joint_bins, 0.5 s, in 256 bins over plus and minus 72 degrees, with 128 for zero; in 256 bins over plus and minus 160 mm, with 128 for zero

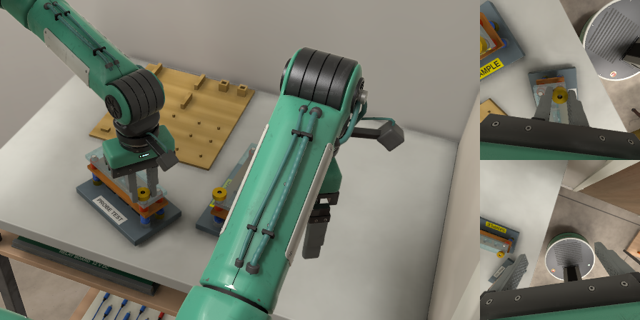R joints 49 5 -50 89 43 -115 58, 578 10 300, 0 0 -100, 0 -100 0, 110. L joints 16 53 -55 119 42 -82 -16, 373 265 106, 0 -1 -100, -95 -31 0, 24. Torso joints 857. Base. Camera 384 -530 917, 14 72 -68, 99 -15 5

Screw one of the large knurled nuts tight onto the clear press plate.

128 128 128 128 128 128 128 255 147 133 105 128 132 136 25 41 128 128 128 128
